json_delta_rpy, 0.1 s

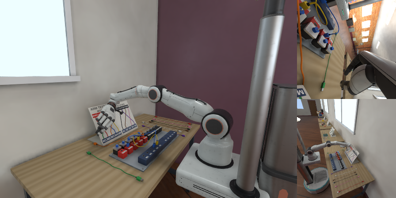R 737 138 144, 24 66 -71, -88 45 13, 9, tips 21 45 177, 22 88 178, 9 62 105, -14 57 94, -30 55 84. Base. Camera 6 700 533, 52 -83 -19, -85 -53 2

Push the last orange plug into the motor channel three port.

{"arm": {"position": {"x": -0.8, "y": 5.7, "z": 4.3}, "rotation": {"roll": 1.7, "pitch": 1.6, "yaw": -3.8}, "grip": 0.18, "thumb": {"thumb_x": 0.1, "thumb_y": -2.3, "thumb_z": 0.5}, "index": {"index_x": 0.8, "index_y": 3.0, "index_z": 0.2}, "middle": {"middle_x": -1.0, "middle_y": 0.0, "middle_z": -0.8}}}
